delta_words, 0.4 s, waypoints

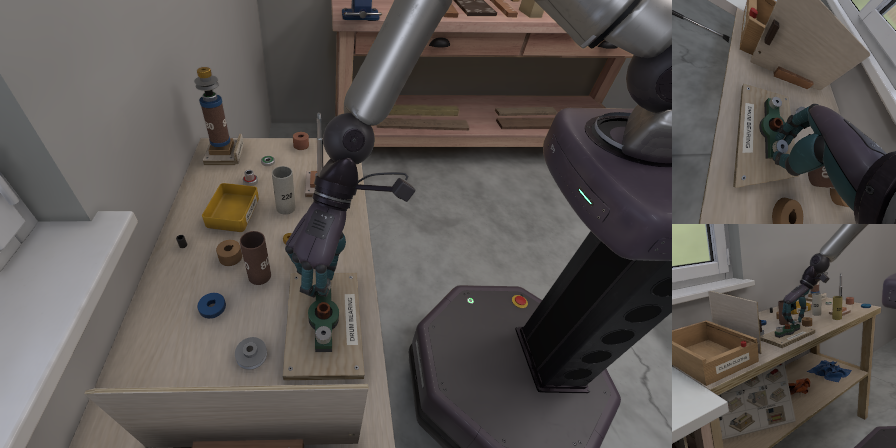R -11 515 381, 1 100 1, -45 1 -90, 15, tips 14 31 124, 23 60 125, 6 62 125, -10 41 57, -21 40 52. Base. Camera 572, 1 70 71, 100 -2 0

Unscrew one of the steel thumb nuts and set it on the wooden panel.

R left 1 up 5 away 1 tipnear 1 ccw 6 close 15t502518494i499494498m500492497r499502499l500501499 B500500500
